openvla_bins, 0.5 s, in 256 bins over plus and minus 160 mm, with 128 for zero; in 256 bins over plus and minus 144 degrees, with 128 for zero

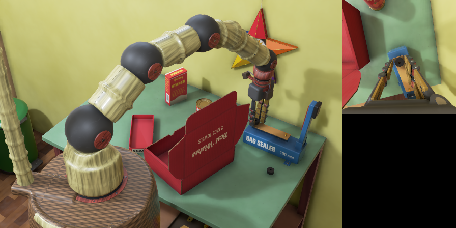R 333 20 2014, -1 76 64, 76 -41 50, 35. Base. Camera 1425, -1 -77 -64

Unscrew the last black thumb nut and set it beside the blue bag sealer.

127 128 128 128 168 161 68 128 128 128
